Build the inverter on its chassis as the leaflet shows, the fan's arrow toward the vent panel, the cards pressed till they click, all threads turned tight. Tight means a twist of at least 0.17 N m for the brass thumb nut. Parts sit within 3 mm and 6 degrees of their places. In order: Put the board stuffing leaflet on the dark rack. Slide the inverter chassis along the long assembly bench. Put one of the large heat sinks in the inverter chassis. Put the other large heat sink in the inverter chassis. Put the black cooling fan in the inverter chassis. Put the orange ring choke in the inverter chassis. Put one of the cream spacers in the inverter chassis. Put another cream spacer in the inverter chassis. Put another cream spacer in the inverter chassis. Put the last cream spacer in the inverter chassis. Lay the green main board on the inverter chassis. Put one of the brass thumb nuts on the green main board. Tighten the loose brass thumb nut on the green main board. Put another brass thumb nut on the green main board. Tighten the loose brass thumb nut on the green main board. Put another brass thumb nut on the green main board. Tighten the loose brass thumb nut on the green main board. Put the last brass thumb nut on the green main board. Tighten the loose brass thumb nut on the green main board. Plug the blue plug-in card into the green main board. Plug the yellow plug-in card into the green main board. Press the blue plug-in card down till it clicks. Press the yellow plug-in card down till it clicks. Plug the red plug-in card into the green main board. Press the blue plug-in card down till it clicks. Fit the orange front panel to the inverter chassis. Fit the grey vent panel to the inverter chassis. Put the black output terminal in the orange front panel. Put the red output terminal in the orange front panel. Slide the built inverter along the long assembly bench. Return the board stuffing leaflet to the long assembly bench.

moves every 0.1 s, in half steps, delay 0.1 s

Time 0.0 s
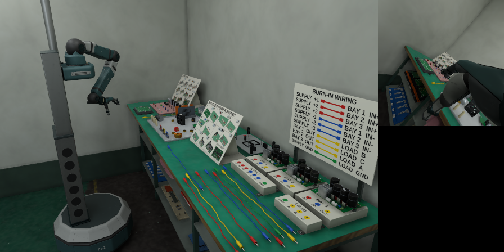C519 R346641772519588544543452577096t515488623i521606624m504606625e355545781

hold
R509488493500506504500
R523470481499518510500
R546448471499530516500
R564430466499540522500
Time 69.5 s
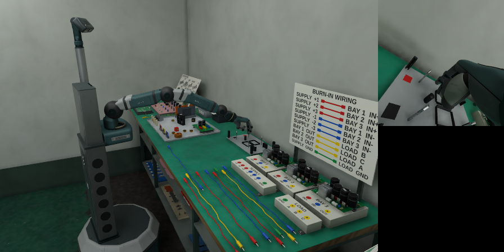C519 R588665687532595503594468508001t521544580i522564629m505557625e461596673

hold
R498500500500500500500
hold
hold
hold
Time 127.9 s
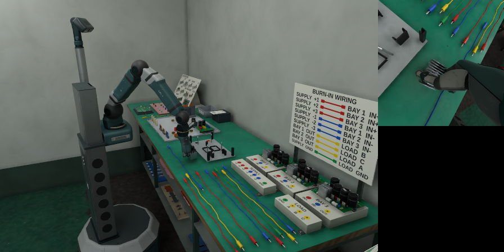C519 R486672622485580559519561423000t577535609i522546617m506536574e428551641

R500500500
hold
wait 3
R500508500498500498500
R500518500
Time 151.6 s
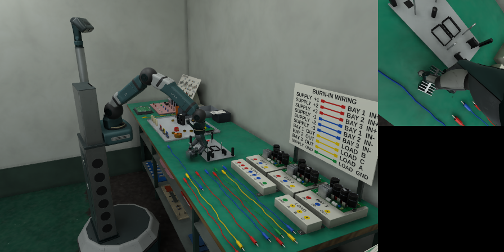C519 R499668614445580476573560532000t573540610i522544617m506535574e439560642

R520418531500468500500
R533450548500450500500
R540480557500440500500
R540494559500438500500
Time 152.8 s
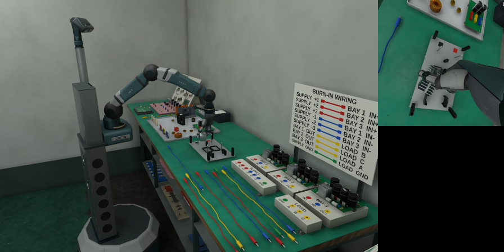C519 R522651643501580440504560580000t573540610i522544617m506535574e442559660

R524560532500466500500
R511568515500484500500
R502556504
R500536502
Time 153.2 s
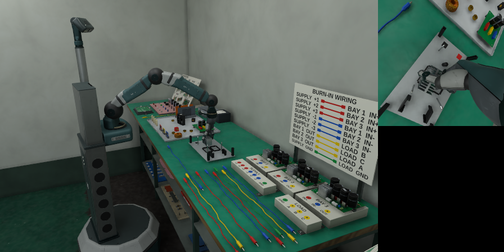C519 R528665650517579441483561577000t573540610i522544617m506535574e449567663

R498516500
R498506500
hold
hold
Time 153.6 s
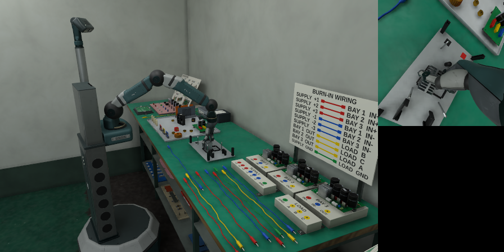C519 R528668650517579441483561577000t573540610i522544617m506535574e449568663

R500498500
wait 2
R500500498500504498500
R502500496500508498500
R502502494500508498500
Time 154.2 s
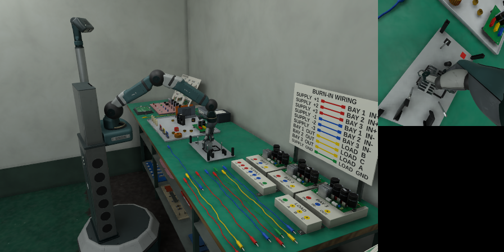C519 R528668650517579441485561578000t573540610i522544617m506535574e449567663

R502502496500506498500
R500502498500504498500
hold
R500504500
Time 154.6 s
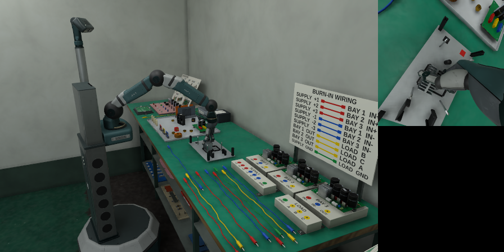C519 R529669649516579441489561578000t573540610i522544617m506535574e449568662

R500508500
R500510500
R498510500
R498510500
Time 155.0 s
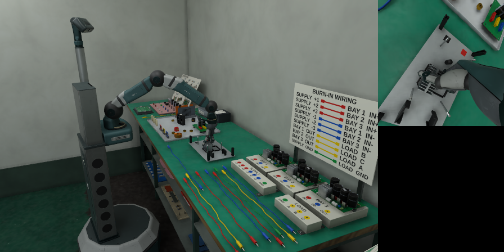C519 R528671649516579441489561578000t573540610i522544617m506535574e450568662

R498508500
hold
hold
Rt507490498i500500501
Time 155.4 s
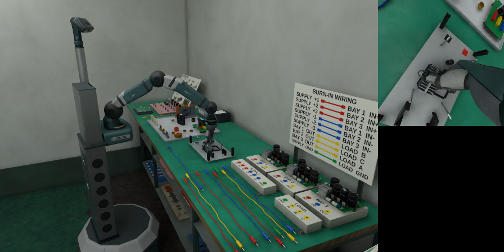C519 R528672649516579441490561578000t573540610i521543616m506535574e450569662

Rt510486495i500500501
Rt506490498i500501500
Rt507491495i500500499
Rt506488495
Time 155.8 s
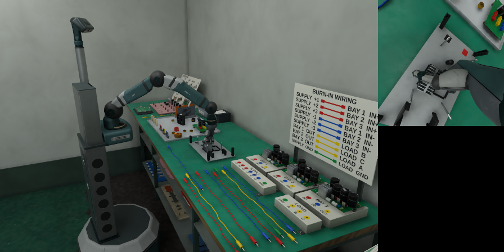C519 R528672649515579441489561578000t581530607i521543617m506535574e450569662

R500502500t506487496
Rt503486497
Ri500501501
hold
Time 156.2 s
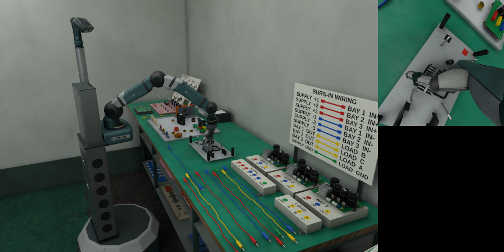C519 R528672649515579441489561578009t587514602i521543616m506535574e450569662

Rt500498500
hold
hold
R502498500
R504494500
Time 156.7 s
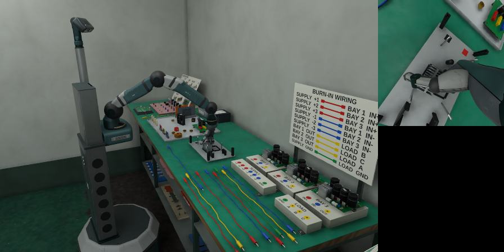C519 R528672649515579441489561578012t587512602i521543616m506535574e450569662

R502486500
R500478500
R500472500t496504503
R500464502t496504504
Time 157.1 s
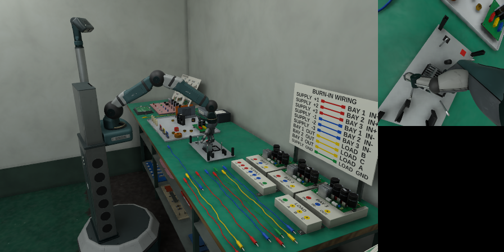C519 R529669649516579441489561578012t587512602i521544617m506535574e449568662

R497454508500498500500t495504504
R493444520500494500500t494505504
R479444549500484500500t494505503
R465452578500474500500t495505503
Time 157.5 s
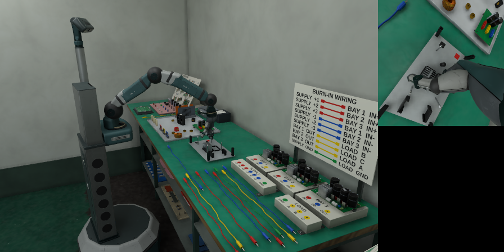C519 R528658652518579441487561578007t580517607i521544617m506535574e446563663

R453472597500466502500t496504502
R449490607500462502500
R449500609500462502500
R449500609498460502500
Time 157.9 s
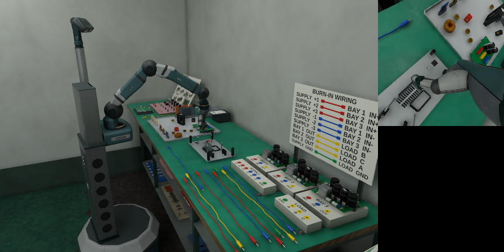C519 R519654673532579447468562572002t575522609i521544617m506535574e438554672

R449500609498460504500
R449500609498460502500
R449500609500460502500
R449500609498458502500
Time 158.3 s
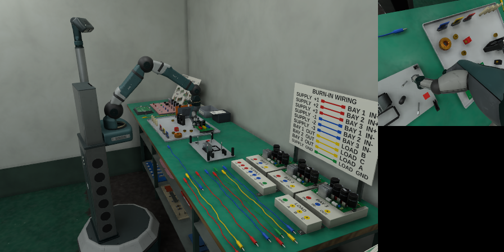C519 R508653697545579458448562559002t575522610i521544617m506535574e431549681

R451502609498458502500
R451502609498460502500
R451500607500460502500
R451500607500458500500
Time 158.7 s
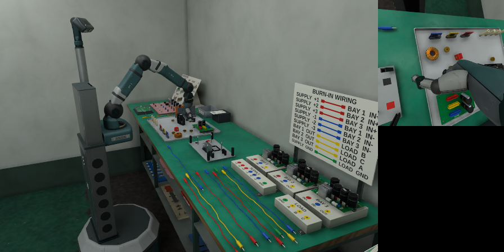C519 R498654720554579472432561540002t575522610i521544617m506535574e425548690

R451500607500458500500
R451500607498460502500
R451500607498460502500
R453500607500460500500
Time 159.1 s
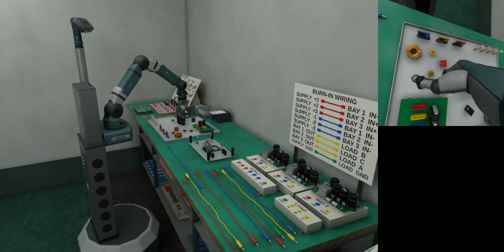C519 R488654744560579488423561517002t575522610i521544617m506535574e421549699

R453502607500462500500
R453500607500462500500
R451502607498462500500
R453502607500464500500
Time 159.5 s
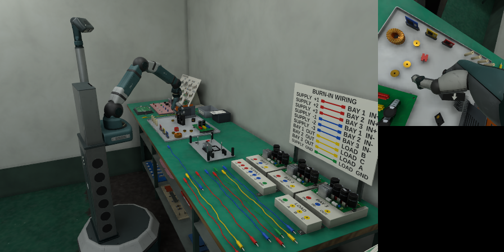C519 R478654767561579505421561494002t575522610i521544617m506535574e418553709

R455504607500466500500
R455510601500468500500
R462524586500472500500
R472536566500478500500
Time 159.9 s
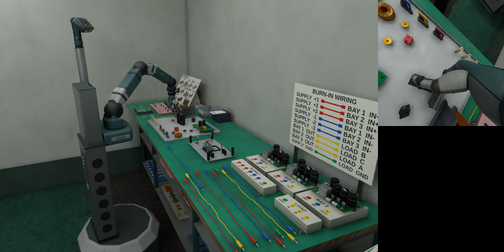C519 R468655790557580519424560475002t575522610i521544617m506535574e415561721

R481536543500486500500
R490528523500492500500
R495514510
hold
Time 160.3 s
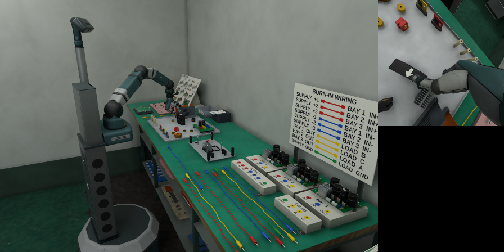C519 R464662798555580524427560467002t575522610i521544617m506535574e414568727

hold
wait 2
Rt500493499i499498499
Rt507510494
Rt504520496
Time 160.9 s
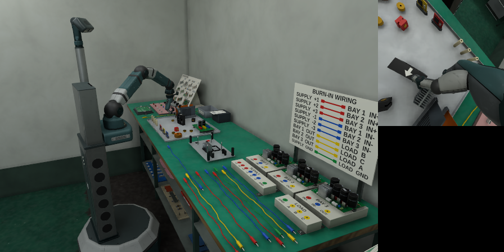C519 R464662798555580524427560467003t575521609i521543617m506535574e414569728

Rt503521497
hold
hold
Rt499503499
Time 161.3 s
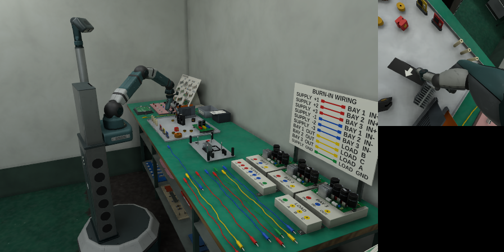C519 R464662798555580524427560468000t580539605i520542616m506535574e414569728

Rt499505498
hold
Rt499503499
hold
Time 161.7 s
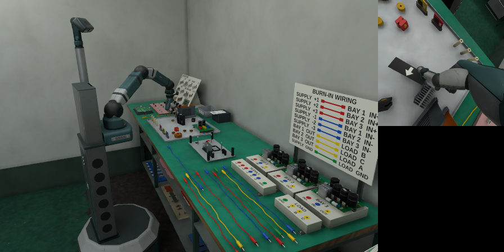C519 R464662798555580524427560467000t580542603i520542616m506535574e414568728

hold
R513508519500504500500t492500505
R523514540502506500500t493500504
R531524554502506500500t494501504
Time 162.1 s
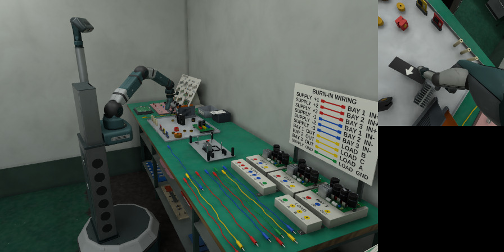C519 R466662800555580523426560469000t580541604i520542616m506535574e416573730

R531534554502506498500
R522548538502504498500t492505504
R513558517t492507504
R512562505t490510505
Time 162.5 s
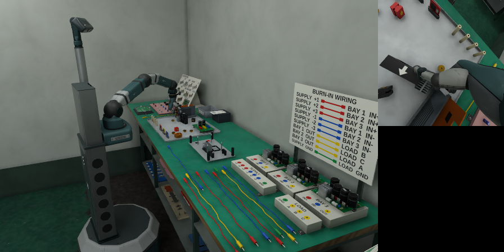C519 R469665808556580520425560472000t588532600i520542616m506535574e418585735

R514560499504498498500t488515506
R514550499t487522507
Rt482526511
Rt483525512
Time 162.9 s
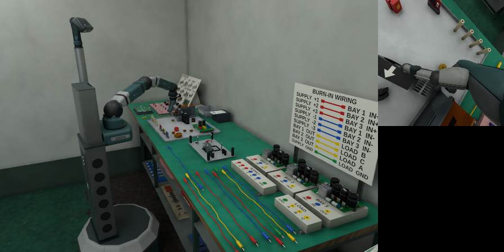C519 R470670808556581519424559471008t601515589i520542616m506535574e419589736

Rt488517511
Rt498500503
Rt500493499
hold
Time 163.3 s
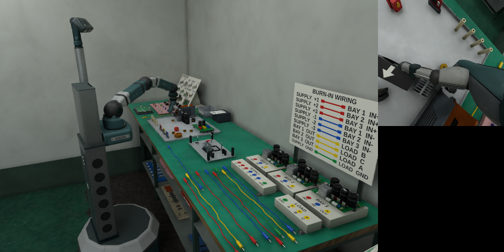C519 R470672808556581519424559471011t604512586i520542616m506535574e419589736

Rt498498502
Rt499500502
Rt499498501
Rt499498500
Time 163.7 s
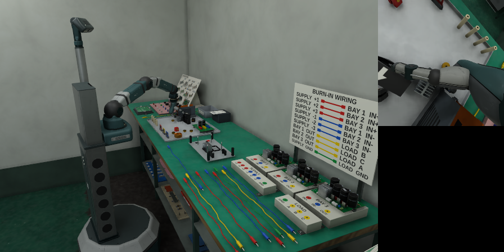C519 R471674809556580520425560472020t605503582i520542616m506535574e419588736

R502502500
hold
Rt500501501
Rt500502501
Rt500503501
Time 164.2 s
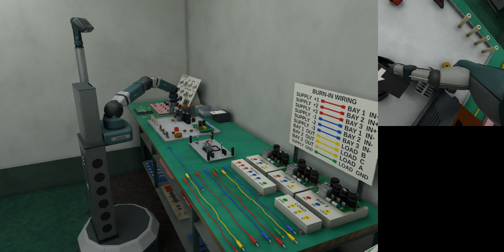C519 R471674809557580521425560472023t605500581i520542616m506535574e419588736

hold
Rt495503507
Rt489509514
Rt489515515
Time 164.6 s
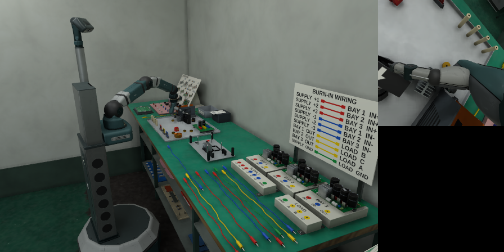C519 R471674809557580521425560472022t605501583i520542616m506535574e419588736

hold
hold
hold
hold
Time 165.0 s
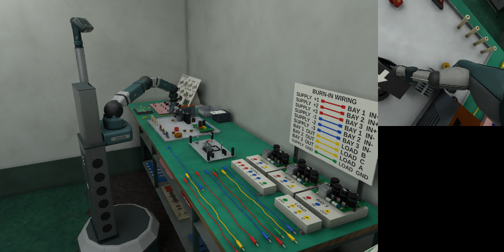C519 R471673809556580521425560472020t602503586i520542616m506535574e419588736

hold
hold
hold
Rt489504511
Rt489506512
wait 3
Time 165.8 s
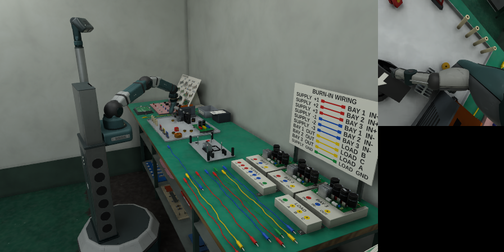C519 R471673808557580521425560473024t599499588i520542616m506535574e419588736

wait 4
R502498502
R502488502
R502478502t492508509
R500468500t493506507
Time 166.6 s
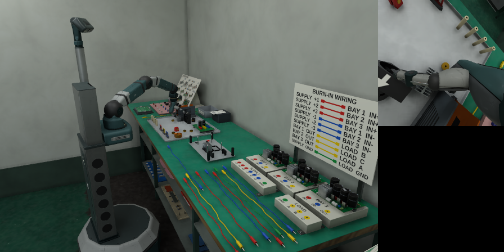C519 R471672809557580521425560473021t596502593i520542616m506535574e419587736

R498456500t494504505
R494446500
R480434501
R466434502t499500501
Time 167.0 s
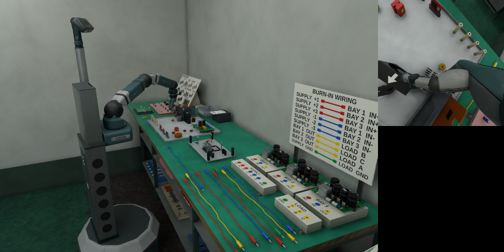C519 R470663809557580521425560472015t588508600i520542616m506535574e418583734

R462478501
R470530502
R482548503
R490534501
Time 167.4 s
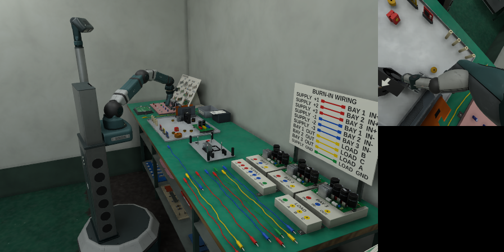C519 R463658809557580521425561472015t587508601i520542616m506535574e414577733

R496516498
hold
hold
hold
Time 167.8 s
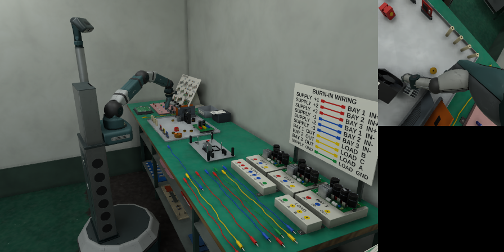C519 R462663809557580521425560472015t587508601i520542616m506535574e414578734

Rt497503502
Rt496518502
Rt493532504
hold
hold
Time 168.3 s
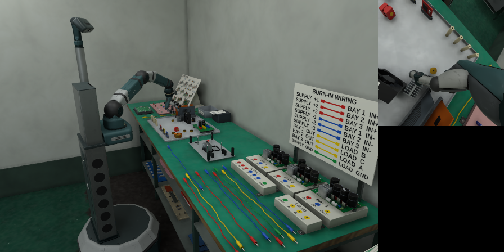C519 R462663809557580521425560472000t582533605i520542616m506535574e414578734

hold
Rt499503500
hold
hold
R518506501
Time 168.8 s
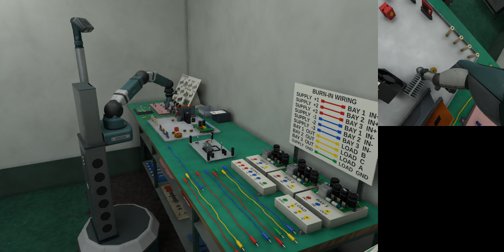C519 R462663809557580521425560472000t580541605i520542616m506535574e414578734

R536514500
R542524501
R536530500500498500500
R520534501
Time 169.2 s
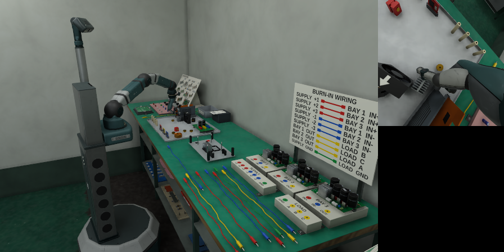C519 R469666809556580521425560472000t580541605i520542616m506535574e417583735

R508536499
R500530498
R500522496500502500500
hold
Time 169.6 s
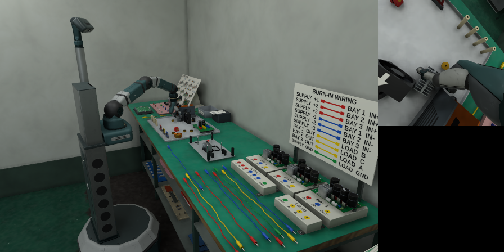C519 R471674809556580521425560472000t580541605i520542616m506535574e419588736

R500504498
R500500498
hold
Rt487506506
Rt483515504
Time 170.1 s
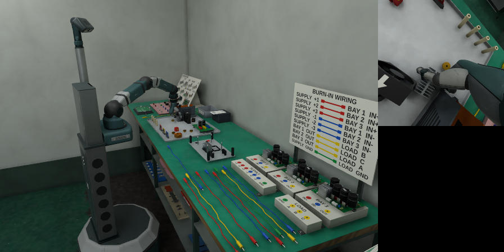C519 R471674809556580521425560472000t579541606i520542616m506535574e419588736

Rt483515503
Rt483517501i500499500
Rt482516501i500497499
Ri500495498
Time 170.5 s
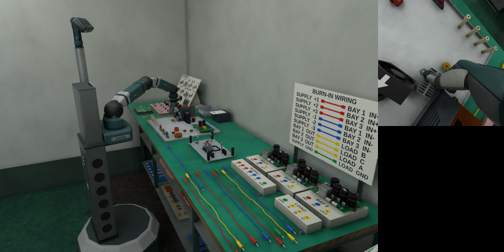C519 R471673809556580521425560472000t571546609i520544617m506535574e419588736

Rt487511502i500496498
hold
Rt485516502
hold
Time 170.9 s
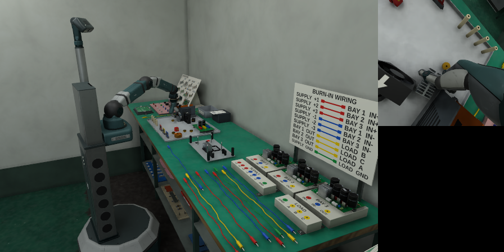C519 R471674809556580521425560472000t573543609i521542617m506535574e419588736

hold
R500494502
R500484502
R500464500
R500442498
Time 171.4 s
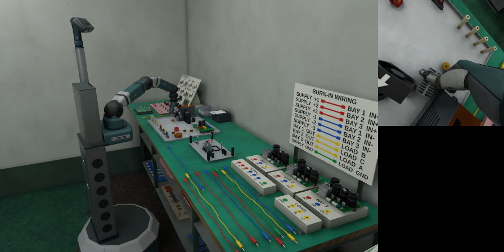C519 R471673809556580521425560472000t573544609i521544617m506535574e419588736

R502414496
R505398490500502500500
R517408461500510500500
R531432432498520502500
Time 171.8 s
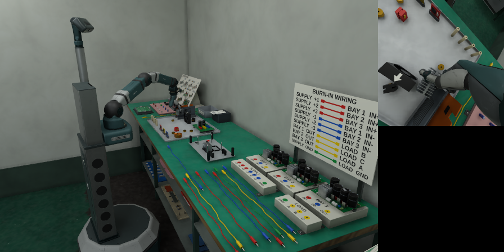C519 R472654807557580521425560473000t573544609i521544617m506535574e418576731

R544462409498526502500
R549486399498530502500
R549498395498532502500
R547498395498532500500
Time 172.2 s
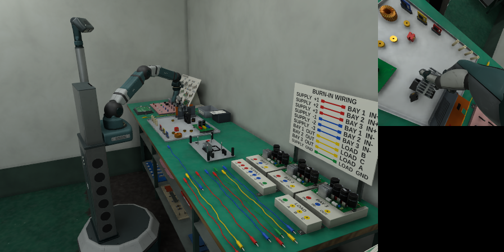C519 R481647787559580508421560487000t573544609i521544617m506535574e421565720

R549498395498534500500
R549498395498534502500
R549500397498534502500
R549500397498534502500
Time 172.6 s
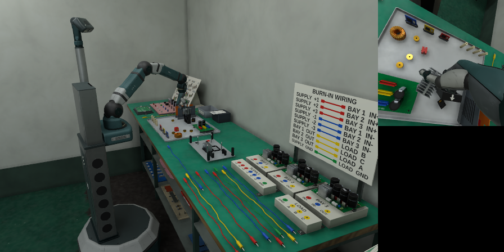C519 R491647764559581493420559506000t573544609i521544617m506535574e425558710

R549500397498536500500
R549498397500536500500
R549498397498536502500
R551498395498536502500
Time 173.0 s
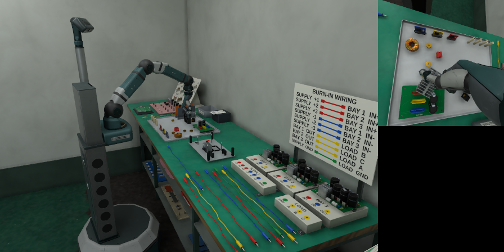C519 R500647745556581480423559524000t573544609i521544617m506535574e428556702

R551500397498536502500
R549498397500538500500
R549498397500538500500
R551498395500536502500
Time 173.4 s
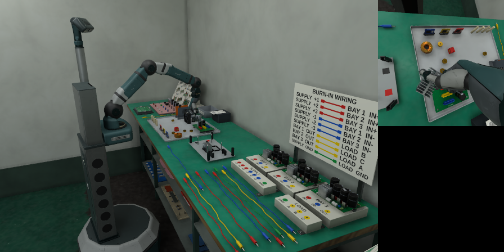C519 R512647719546581464433559546000t573544609i521544617m506535574e435556691

R553500395498536502500
R551500397500536502500
R551498397500536500500
R551498397500536500500
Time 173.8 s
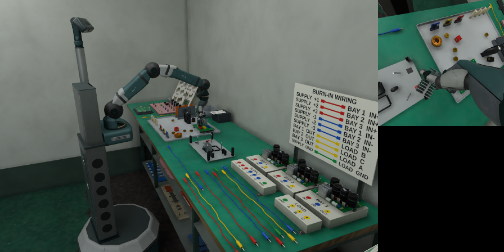C519 R521647699535581453445558559000t573544609i521544617m506535574e440560685

R553500395500536500500
R553500395500534502500
R551502395500534502500
R549510399500532500500
